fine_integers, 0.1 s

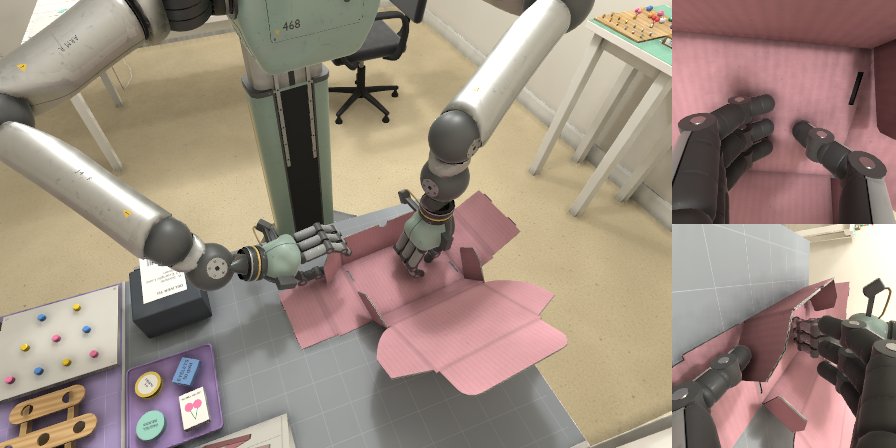R 450 -140 67, 3 90 -44, 2 44 90, 59, tips 0 -39 144, 23 38 146, 0 38 146, -23 38 146. L 513 37 19, 0 -1 -100, 2 100 -1, 16, tips 0 17 143, 23 -17 145, 0 -17 145, -23 -17 145. Base. Camera 847 -313 686, -58 27 -77, 45 89 -2
45043,-14035,6722,417,26577,16487,5931,0,-3924,14429,2303,3761,14647,0,3777,14640,-2303,3801,14610,51254,3690,1887,-338,-31403,131,1561,0,1679,14269,2303,-1698,14512,0,-1651,14508,-2303,-1653,14506,0,0,0

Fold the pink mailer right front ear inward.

47551,-11836,6958,403,26563,16491,6010,0,-4002,14525,2303,3776,14652,0,3849,14641,-2303,3834,14613,51197,3970,898,-305,-31356,4,2366,0,2146,14453,2303,-1935,14634,0,-1938,14591,-2303,-1938,14591,0,-4,3
